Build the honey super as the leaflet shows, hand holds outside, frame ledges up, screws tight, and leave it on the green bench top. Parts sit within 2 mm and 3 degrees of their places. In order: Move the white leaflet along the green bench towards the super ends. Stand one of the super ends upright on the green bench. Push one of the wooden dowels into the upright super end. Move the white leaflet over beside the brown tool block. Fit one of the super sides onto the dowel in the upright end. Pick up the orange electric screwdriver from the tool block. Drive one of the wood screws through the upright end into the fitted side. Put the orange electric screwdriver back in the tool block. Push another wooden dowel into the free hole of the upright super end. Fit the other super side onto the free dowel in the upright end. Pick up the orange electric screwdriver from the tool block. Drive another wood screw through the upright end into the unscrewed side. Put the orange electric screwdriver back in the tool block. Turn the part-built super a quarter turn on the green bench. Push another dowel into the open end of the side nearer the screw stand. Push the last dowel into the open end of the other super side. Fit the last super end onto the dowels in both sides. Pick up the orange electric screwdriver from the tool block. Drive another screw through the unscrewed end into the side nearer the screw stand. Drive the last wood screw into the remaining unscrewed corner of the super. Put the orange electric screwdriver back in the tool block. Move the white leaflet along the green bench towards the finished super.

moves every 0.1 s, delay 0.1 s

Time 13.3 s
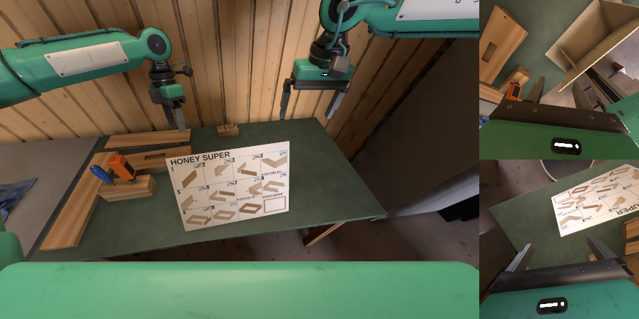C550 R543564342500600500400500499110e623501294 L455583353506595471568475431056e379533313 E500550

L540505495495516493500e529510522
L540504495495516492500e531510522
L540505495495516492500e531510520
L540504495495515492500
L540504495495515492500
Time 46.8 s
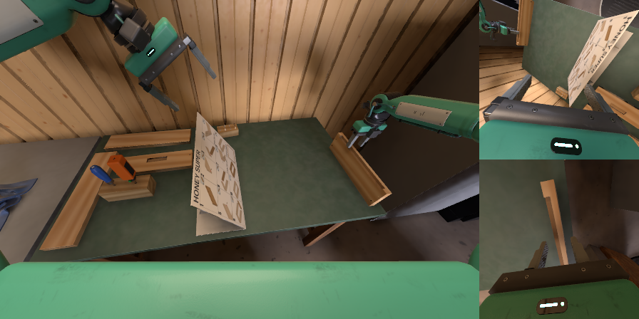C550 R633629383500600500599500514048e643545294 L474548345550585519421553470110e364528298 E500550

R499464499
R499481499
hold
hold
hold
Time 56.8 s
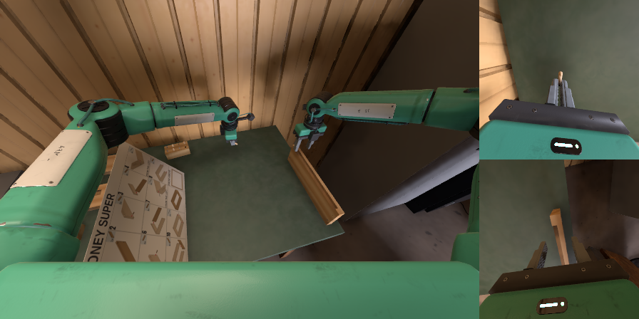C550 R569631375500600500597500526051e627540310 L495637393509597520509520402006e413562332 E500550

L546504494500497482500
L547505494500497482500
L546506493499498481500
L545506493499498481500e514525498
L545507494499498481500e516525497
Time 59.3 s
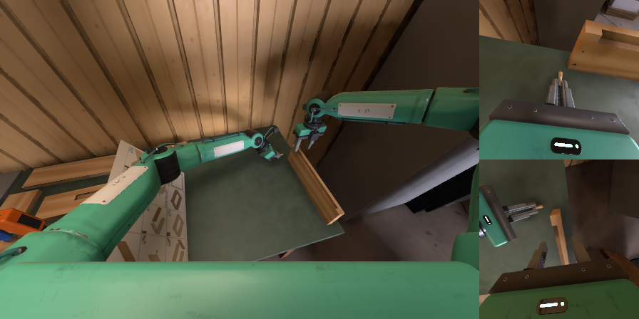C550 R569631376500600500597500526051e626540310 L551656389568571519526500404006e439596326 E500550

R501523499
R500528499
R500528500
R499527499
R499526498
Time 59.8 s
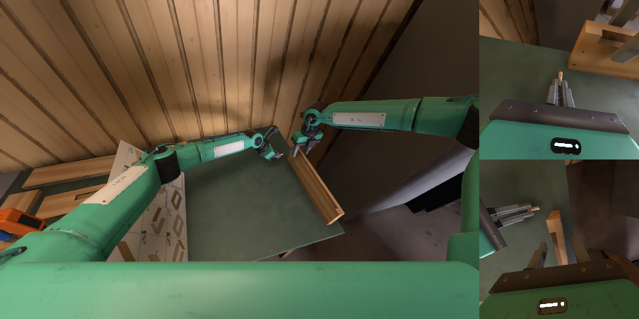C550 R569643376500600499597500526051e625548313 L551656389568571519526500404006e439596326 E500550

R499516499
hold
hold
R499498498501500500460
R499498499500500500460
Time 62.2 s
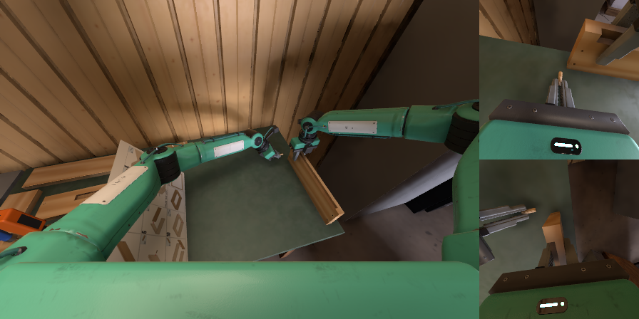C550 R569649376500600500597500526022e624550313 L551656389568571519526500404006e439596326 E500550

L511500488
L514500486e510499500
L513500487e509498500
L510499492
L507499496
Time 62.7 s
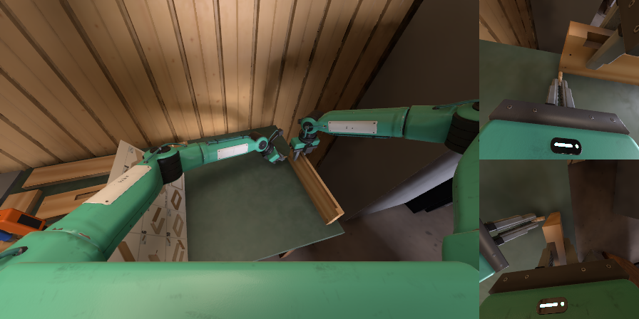C550 R569649376500600500597500526022e624550313 L557656385568571519526500404006e442596326 E500550

L505499500
R498498498500499500500 L505499500
R497498498499499501500e496498503 L507498500
R494498497499498502500e497499502 L509498501
hold
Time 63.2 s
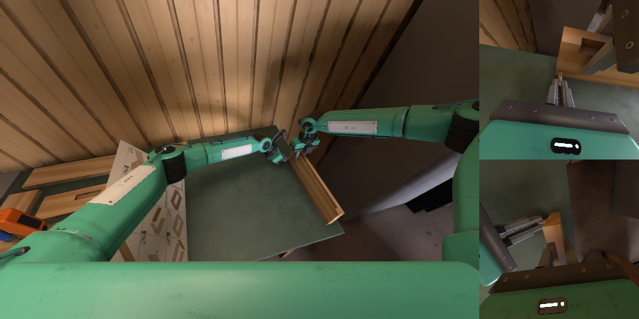C550 R570649376501600500597499525022e624549314 L560657384567572518526500403006e445596326 E500550

hold
hold
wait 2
R493498497499498503500 L499497498
R495498497500498502500 L493497497
L487497499
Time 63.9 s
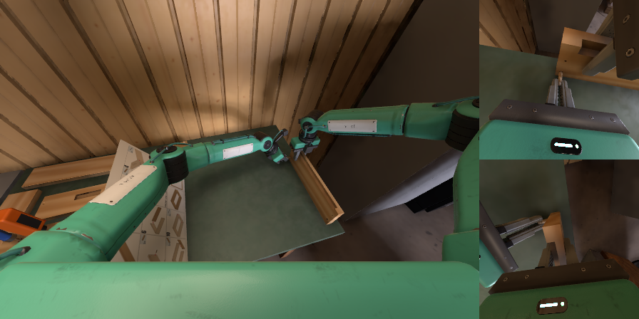C550 R569649376501600500597499526022e623548314 L559656384567572518526500404006e444596326 E500550

R499498498 L483497504
L481497510
L483497512
L488498508
hold
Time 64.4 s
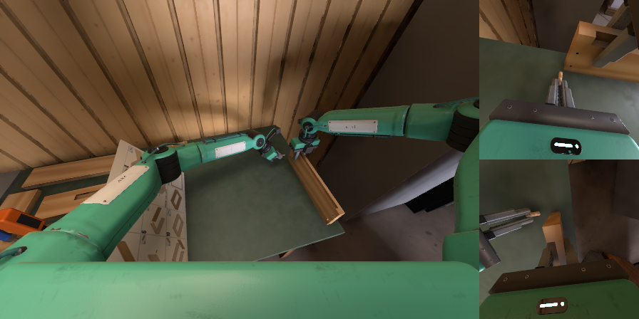C550 R569649375500600500596500526022e624549314 L552655389568571519526500404006e439596326 E500550

L499498499
hold
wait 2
L505499494e506498499
L511500489e509498499
L514500486e510499499
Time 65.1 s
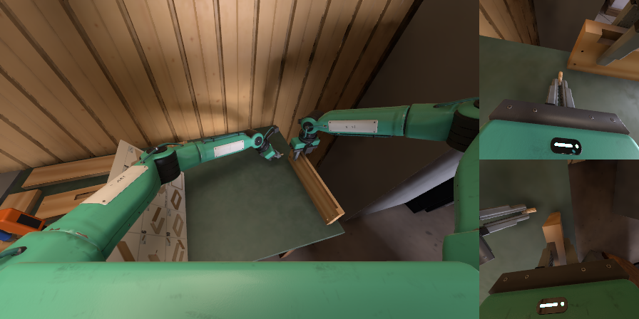C550 R569649375500600500597500526022e624549314 L552656389568571519526500404006e440596326 E500550

L513500487
R499498499 L511498492
L508498497
L505499500
R498498499499500500500 L505499500
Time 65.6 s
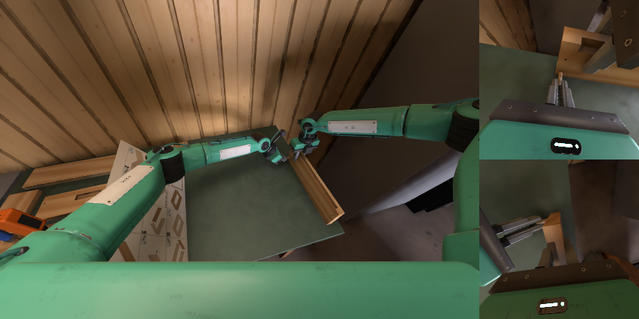C550 R569649376500600501596500526022e624549314 L559656384568571519526500404006e444596326 E500550

R497498498499500501500 L506499500
R495497497499499502500 L507498501
L506498500
hold
hold
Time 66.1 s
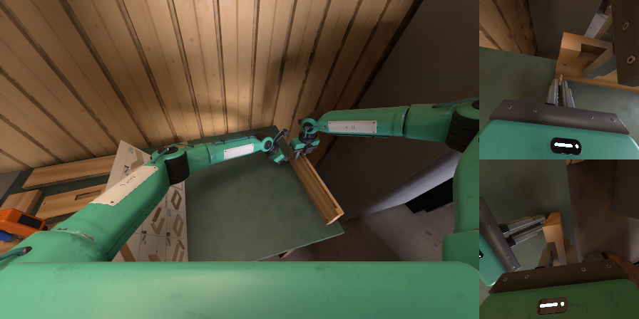C550 R569649376500600500597500525022e623549314 L561657385568572518526500403006e447596325 E500550

hold
hold
R496498497499499501500 L497498498
R497498498 L490498497
L484498500
R502498499500501499500 L480498504
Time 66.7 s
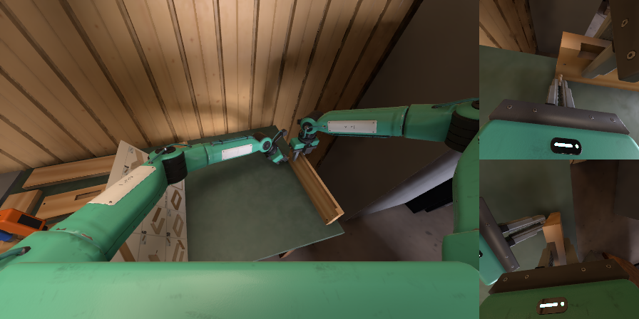C550 R568649376498600500596502527022e623549314 L559656384568571519526500403006e445596325 E500550

L476499510500500500500
L475499516
L488498508
hold
hold
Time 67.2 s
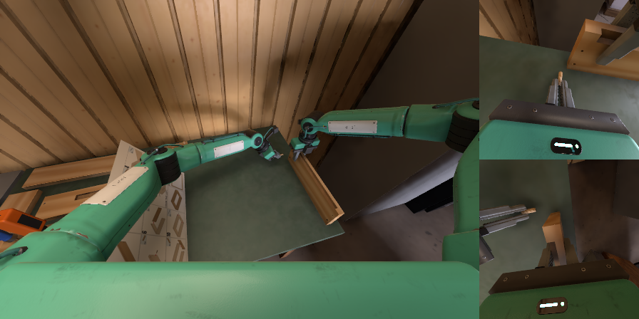C550 R569649376500600500597500526022e624549314 L551656389568571518526500403006e439597325 E500550

hold
hold
L504499494e505497501
L511499489
L515499486
L514499487
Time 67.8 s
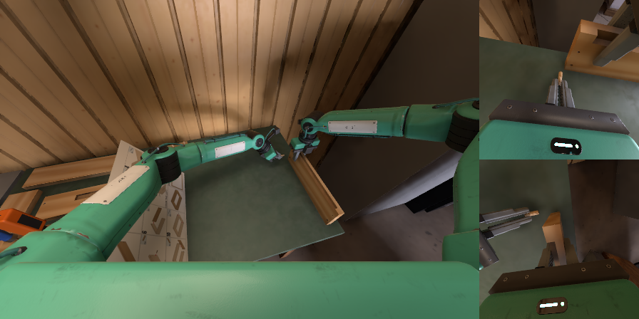C550 R569649376500600500597500526022e624549314 L555656387568571518526500403006e441596326 E500550

L510499492
L508499497
R498498499 L505499500
L505499500
R497497498499499501500 L506499500
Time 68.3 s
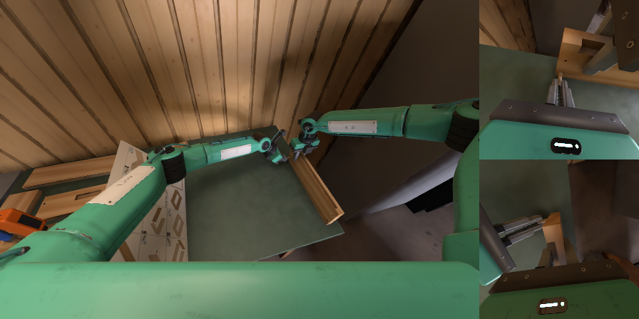C550 R569649376500600500597500526022e624549314 L559657384568571518526500403006e444596325 E500550

R495497497 L508499501
R495497497499498502500
R494497497
hold
hold
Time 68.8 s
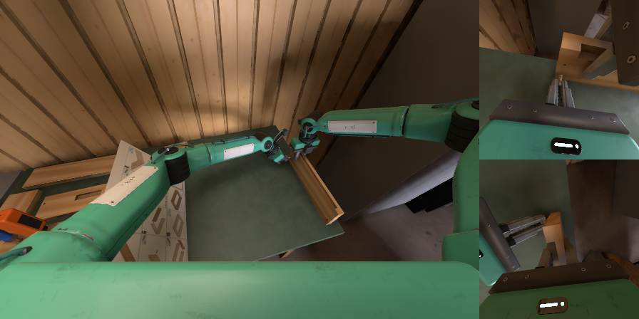C550 R569649376500600500597500525022e623549314 L561657385568571518526500403006e447596325 E500550

hold
R496497497499499501500 L501498499
R497497498500499500500 L498498498
R498498498
L499499498500500500512
hold
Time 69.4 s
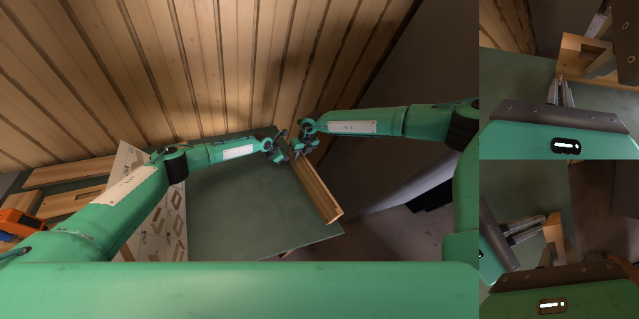C550 R569649376500600500597499526022e623549314 L561657385568571518526500403010e446596325 E500550

hold
L498498499
hold
L494499498
L490500496
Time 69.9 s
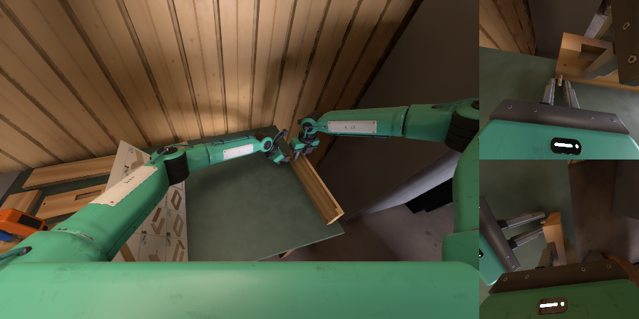C550 R569649376500600500597500526022e623549314 L560657385568571518526500403018e446596325 E500550

L489500496
L491499496
hold
L497499498
hold
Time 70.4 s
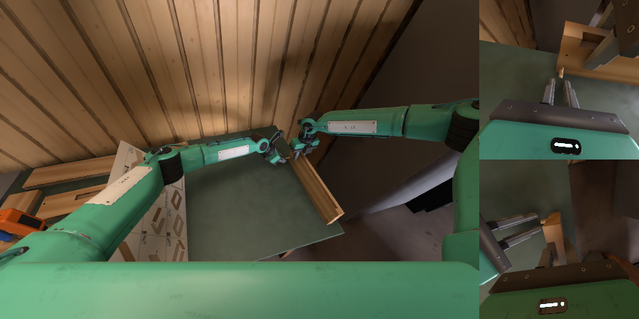C550 R569649376500600500597500526022e624549314 L557657384568571518526500403018e442597325 E500550

L499499499500500500482
R499497499500500500500
hold
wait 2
L503498499
R498498498 L506498500
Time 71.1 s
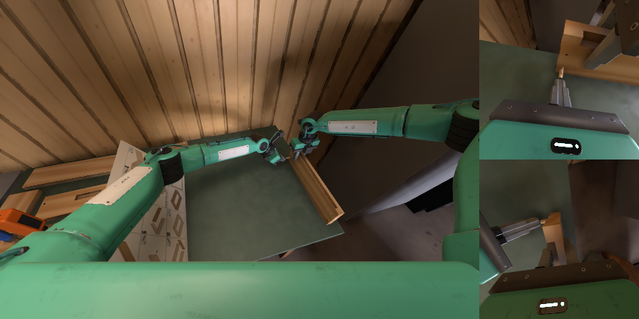C550 R569649376500600500597500526022e624549314 L557657384568571518526500403000e442597325 E500550

R496498498499499501500 L507499501
R493498497499498503500 L508498501
R490497496499497505500 L510498501501500499500
R488497495498496506500 L512498501
R486498495 L513498502
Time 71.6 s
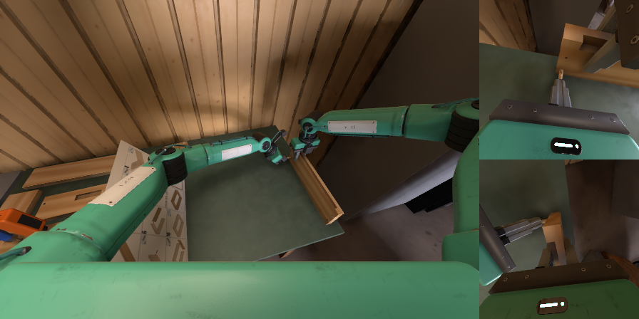C550 R570649376501600500597499525022e623549314 L560657385567572518526500403000e445597325 E500550

R484498494498495507500 L513498502
R484498494498495508500 L512498501
hold
hold
R485498494 L509497499
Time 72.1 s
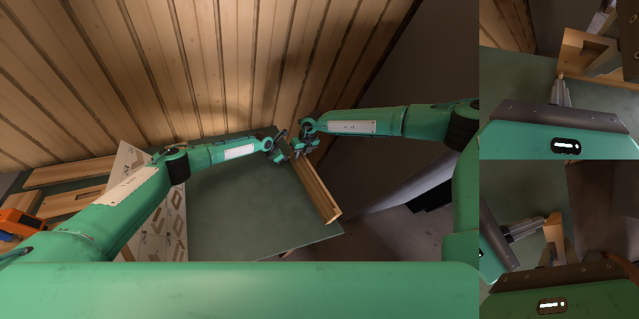C550 R570649376501600500597499525022e623549314 L561658385567572518526500403000e448597325 E500550

R490498495499497505500 L503497498e503499500
R495498496500498502500 L497497496
R497498497500499501500 L494494495
L491492495501500499518
R500498499 L487489495
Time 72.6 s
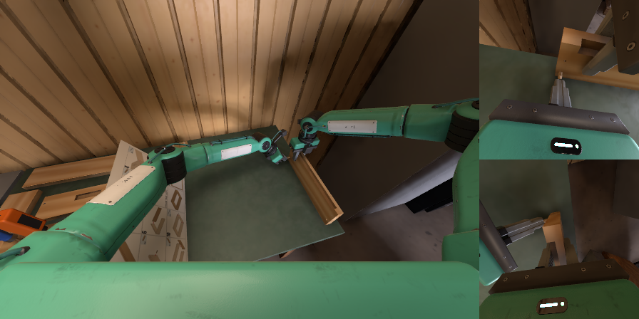C550 R569649376500600500597500526022e624549314 L559656384568571518526500403004e443596326 E500550

L485489495
L489492497
hold
hold
hold
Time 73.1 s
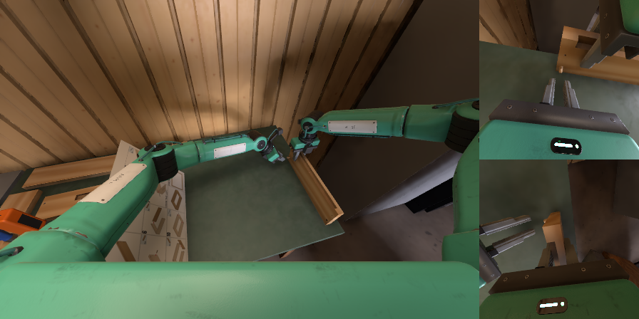C550 R569649376500600500597500526022e624549314 L555653383568571518526500403018e438594327 E500550

hold
hold
R499498499500499500526
R499498499
hold
hold
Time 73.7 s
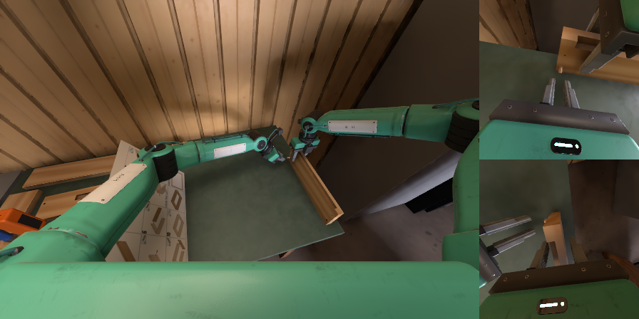C550 R569649376499600500597501526048e624549314 L555653383568571518526500403018e438594327 E500550

L496491498
L491477497
R499490498 L488463496e482481507
R499475498 L488455496e482476508
R499463499 L490450497e485473508
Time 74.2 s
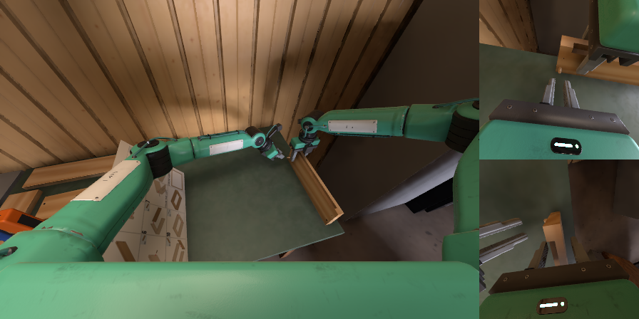C550 R569648376500600500597500526048e624549313 L552645382568571519526500403018e433590328 E500550

R499460499 L494448497e489473507
R499457499 L497447498e493474506
R499454499 L499446499e498474506
R499450498 L500446500e499473505
R499445498 L501445500e502472505
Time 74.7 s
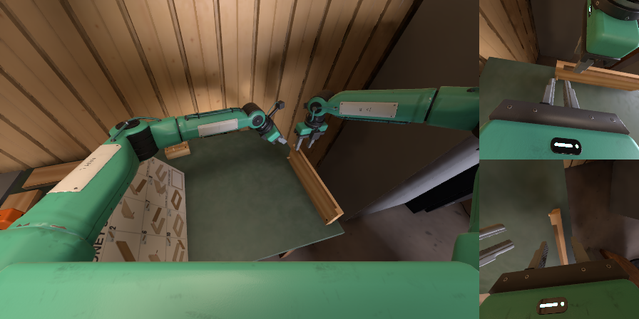C550 R569627376500600500597500526048e627539309 L549619382568571518526500403018e427575332 E500550

R499444499 L502447499
R499444499 L503446500
R499446499 L502448500
R499446499e496479496 L501448500e506474503
R499458499e495482497 L500461499e505479501
